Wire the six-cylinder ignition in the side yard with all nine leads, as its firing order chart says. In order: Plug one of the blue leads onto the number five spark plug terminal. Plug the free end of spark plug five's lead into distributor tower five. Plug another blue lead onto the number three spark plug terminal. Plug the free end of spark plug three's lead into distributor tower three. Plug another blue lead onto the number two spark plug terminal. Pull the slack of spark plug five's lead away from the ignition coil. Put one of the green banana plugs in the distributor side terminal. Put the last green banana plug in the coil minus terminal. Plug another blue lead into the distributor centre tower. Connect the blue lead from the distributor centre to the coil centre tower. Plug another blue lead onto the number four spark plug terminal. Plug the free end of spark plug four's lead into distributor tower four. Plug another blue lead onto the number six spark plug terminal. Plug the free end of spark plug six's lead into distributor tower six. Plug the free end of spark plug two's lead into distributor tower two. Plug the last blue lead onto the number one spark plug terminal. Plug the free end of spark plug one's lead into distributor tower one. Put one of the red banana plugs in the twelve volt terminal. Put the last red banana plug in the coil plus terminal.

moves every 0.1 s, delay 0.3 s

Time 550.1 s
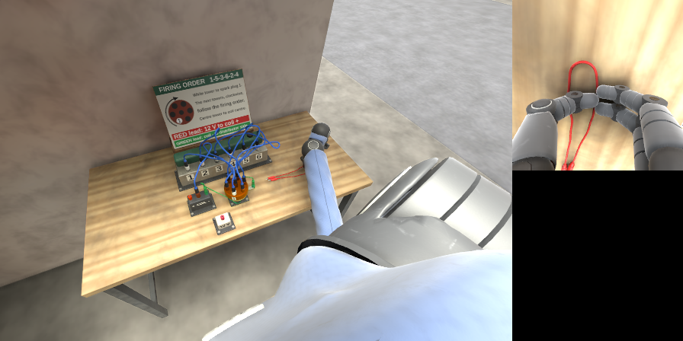C551 R569725434500600500550500414000t500490660i515507661m485506661e563687308 E462550

R515500503t500507495i500495496m500495496
R521499504i500495497m500495497
R525499504
R526499503
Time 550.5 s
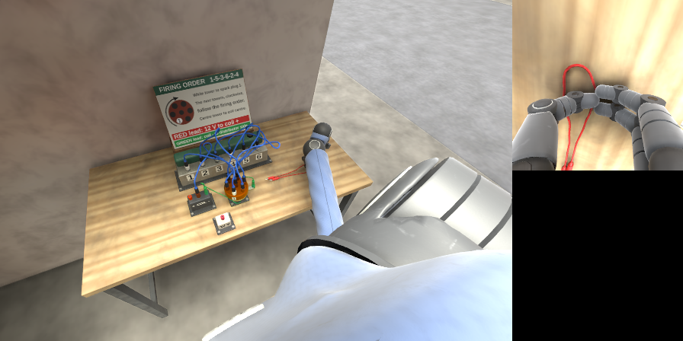C551 R573725435500600500550500414000t500491659i515505660m485505661e564686309 E462550

R527499503
R527499503
R528499503
R527499503
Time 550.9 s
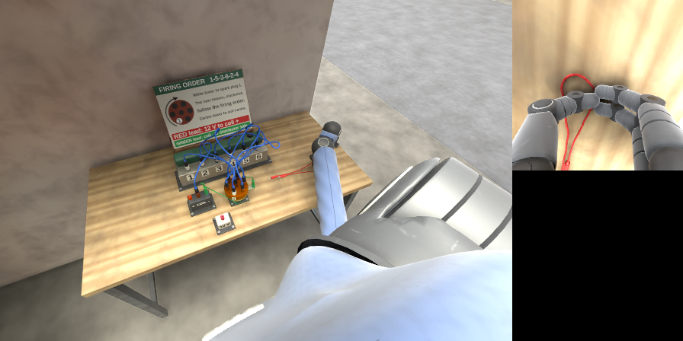C551 R585725437500600500550500414000t500492659i515505660m485505661e565685312 E462550

R527499502
R527499501
R527499501
R526499501
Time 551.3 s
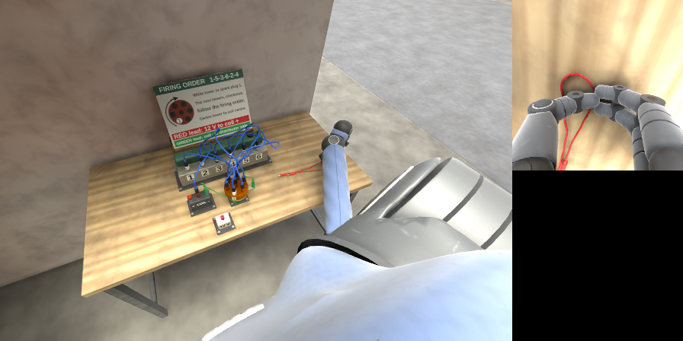C551 R596725439500600500551500414000t500492659i515505660m485505661e568683315 E462550

R523499500
R518499499
R511499499
hold
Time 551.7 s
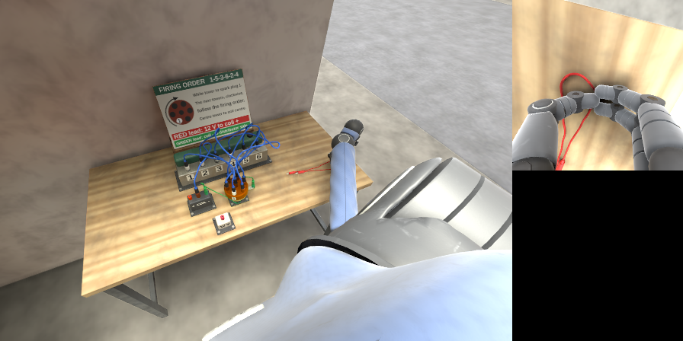C551 R607725439500600500550500414000t500492659i515505660m485505661e570682317 E462550

R501499499
hold
hold
hold
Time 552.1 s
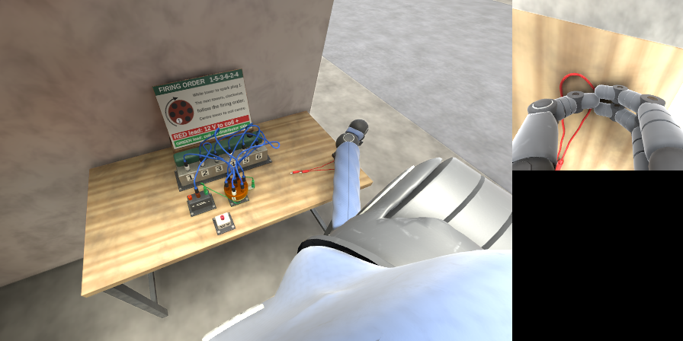C551 R610725439500600500550500414000t500492659i515505660m485505661e571681318 E462550

R503499493500496500500
R506499487500491500500
R508499481500487501500
R509499477500484501500e491507487
R511499475500482500500
R511499476500482500500
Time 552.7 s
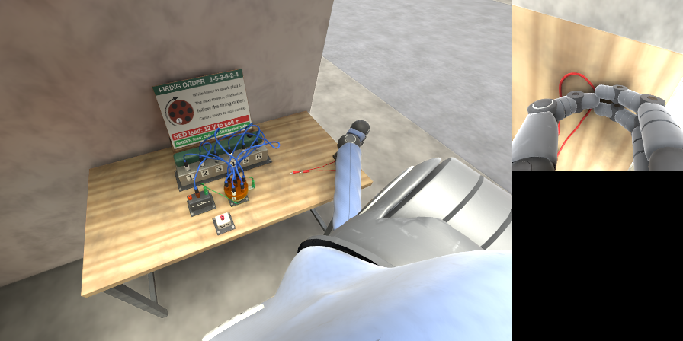C551 R613725435500600500560500420000t500492659i515505660m485505661e571683314 E462550

R510499480500486500500
R507499486500490500500
R503499492500495500500
hold
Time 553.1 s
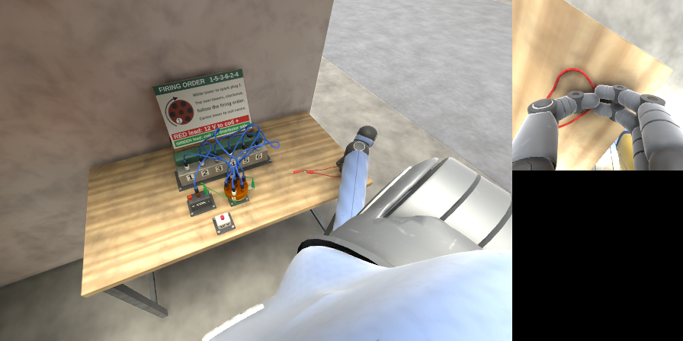C551 R617725426500600500577500436000t500492659i515505660m485505661e568686307 E462550

hold
hold
Rt500504497i500498498m500497498
Rt500497498i500505499m500504499
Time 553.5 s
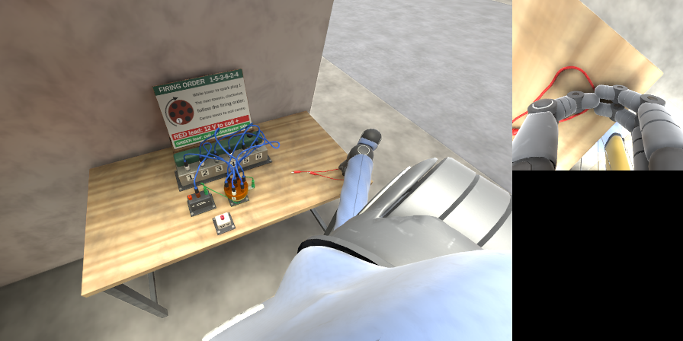C551 R618725424500600500581500442000t500492659i515505660m485505661e567686306 E462550

Rt500489499i500513500m500513499
Rt500487500i500515501m500515500
Rt500489501i500512501m500513501
hold
hold
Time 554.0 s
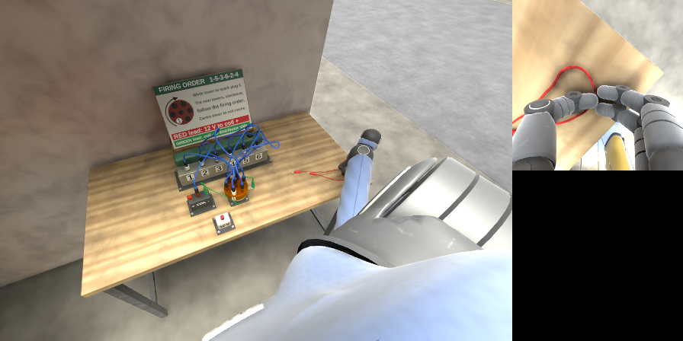C551 R618725424500600500581500441008t500483658i515514660m485514659e567686306 E462550

hold
hold
hold
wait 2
R499497499
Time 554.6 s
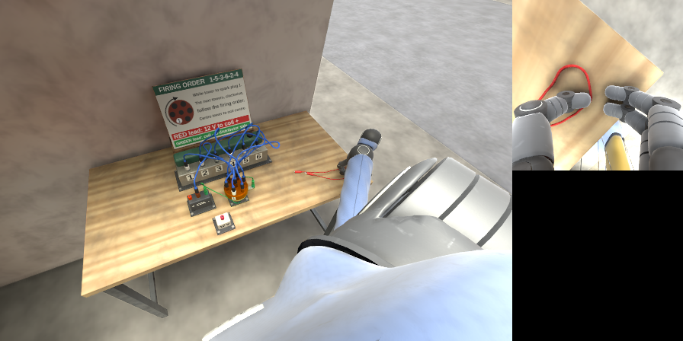C551 R618725424500600500581500441020t500478659i515521660m485521660e567686306 E462550

R498495499
R496491499
R493487499500501500500
R487484500501503499500
R478481502501507499500
R468481503500512499500
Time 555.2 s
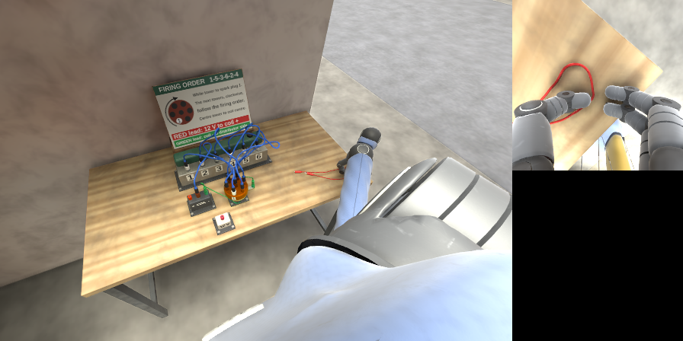C551 R616721424500600500580500440020t500478659i515521660m485521660e568686306 E462550

R460483505500516499500
R455488505500518500500
R453492505500519500500
R454495505500520500500
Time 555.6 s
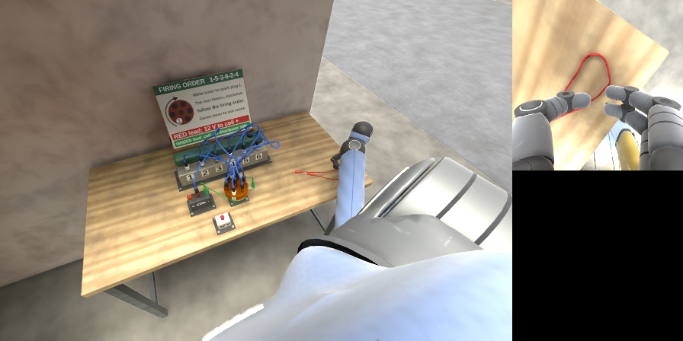C551 R603715426502600501569499428020t500478659i515521660m485521660e571686304 E462550

R454498505501520500500
R453500505501520499500
R452501505500520499500
R453502506501520500500e492498513
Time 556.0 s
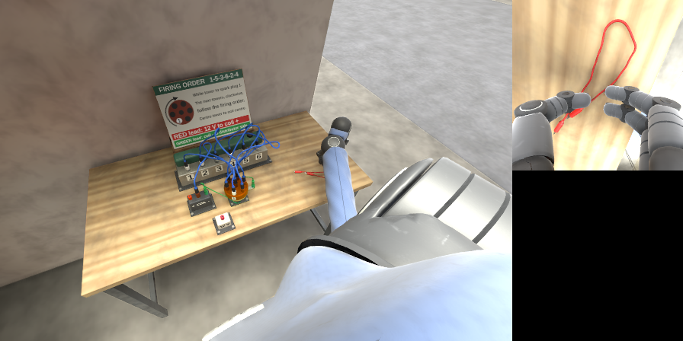C551 R582713429504600501545499411020t500478659i515521660m485521660e573685305 E462550

R455503506501520500500e488498513
R460504504501517500500e490498513
R469502503501513500500
R480501502501508501500
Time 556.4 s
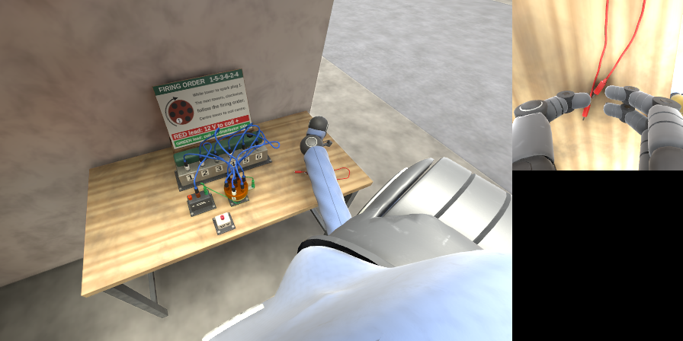C551 R560715432506600500512499401020t500478659i515521660m485521660e573684309 E462550

R492499500
R499498499500501501500
hold
hold
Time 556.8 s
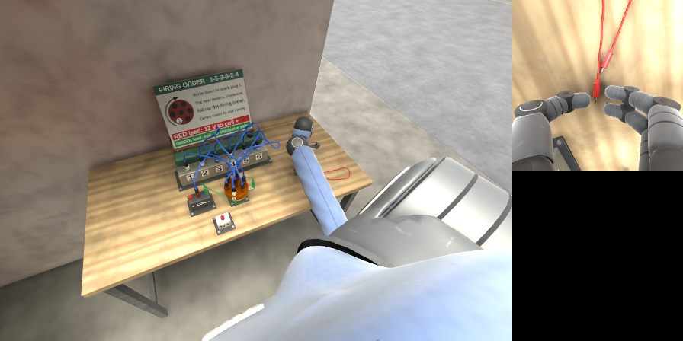C551 R553716433506600500502500400020t500478659i515521660m485521660e572683312 E462550

R504506499501500499500
R507513500502501499500
R507516500501501500500
R504515499500501500500
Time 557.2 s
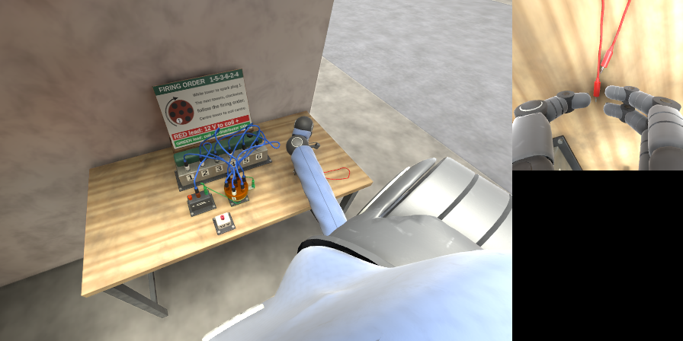C551 R554719433506600501501501400020t500478659i515521660m485521660e572684312 E462550

R501511499499501500500
R501507499
hold
hold
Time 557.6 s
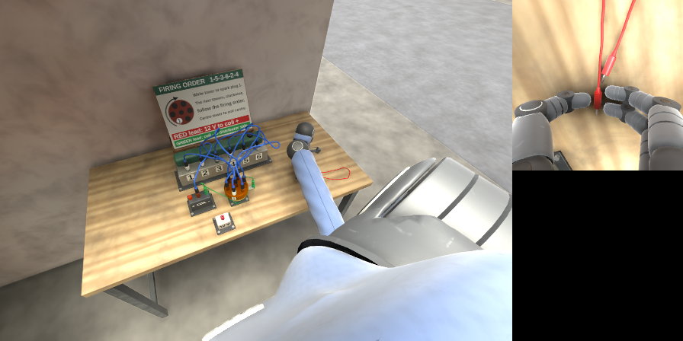C551 R555725434505600500500500400020t500478659i515521660m485521660e569685310 E462550

R502499499t500505500i500496500m500496500
R504499499500499500500t500506500i500495500m500495500
hold
Rt500504500i500495500m500496501
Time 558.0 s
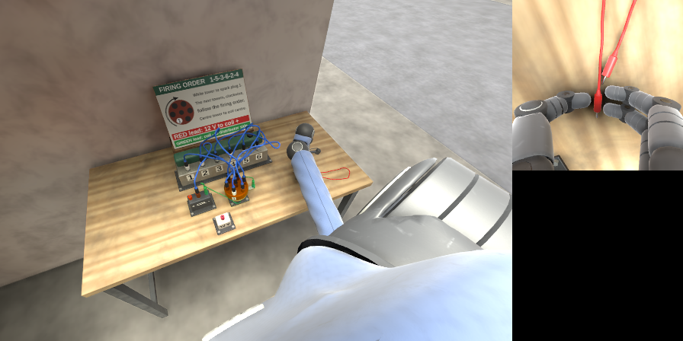C551 R556725434505600500500500400017t500480659i515519660m485519660e569685310 E462550

Rt500503500i500495500m500496501
Ri500495500m500496500
Rt500498500i500495500m500501500
R500500499i500495500
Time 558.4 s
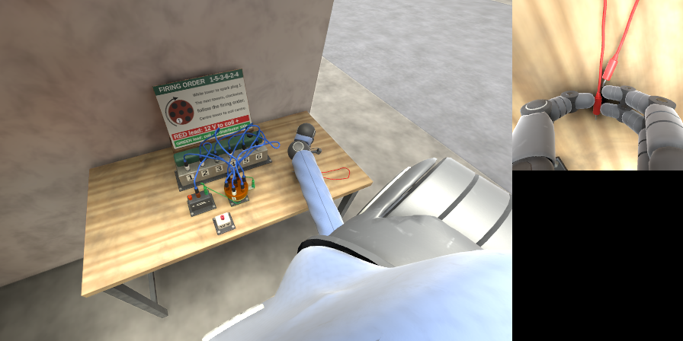C551 R557725434505600500501500400007t500485659i515513660m485514660e568685310 E462550

Rt500502498i500498498m500498499
Rt500504498m500497499
Rt500504499i500500499
hold
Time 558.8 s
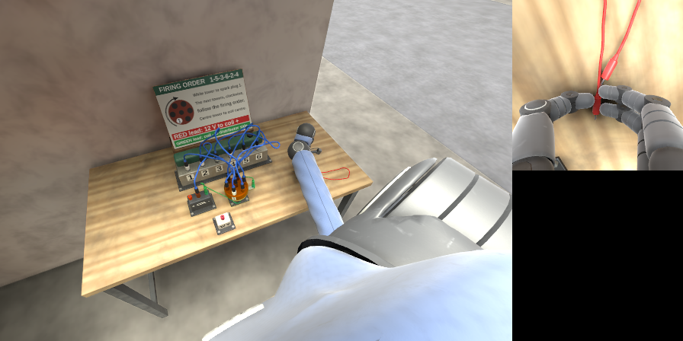C551 R557725434505600500500500400006t500484658i515510660m485514659e568685310 E462550

hold
hold
hold
R500498499
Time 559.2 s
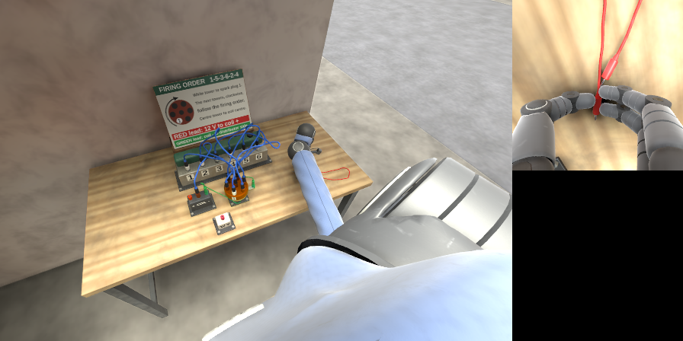C551 R557725434505600500501500400005t500485658i515511660m485514659e568685310 E462550

R500495498
R500491498501500499500
R500486499502500499500
R500483499503500499500m500497499
R499485499
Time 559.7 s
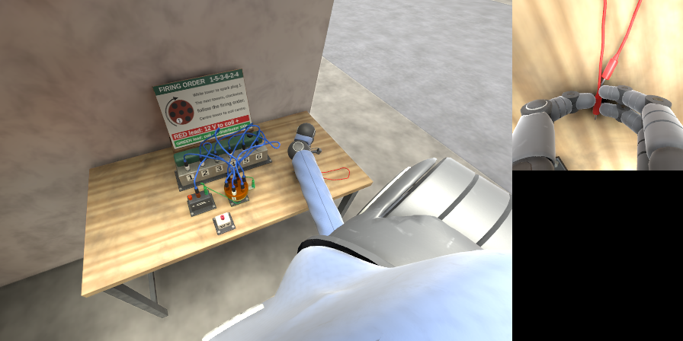C551 R557724433506600500500500400005t500485658i515511660m485514660e570685310 E462550

R499489498501500500500
R499493499
Ri500498499
R500498499
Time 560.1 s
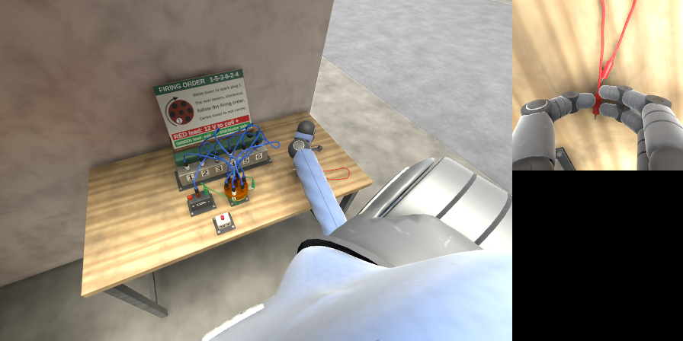C551 R557719434507600503501503400005t500485658i515511660m485514660e573684310 E462550

hold
R500497499501499499500
R502492501504493497500
R505485504508486495500
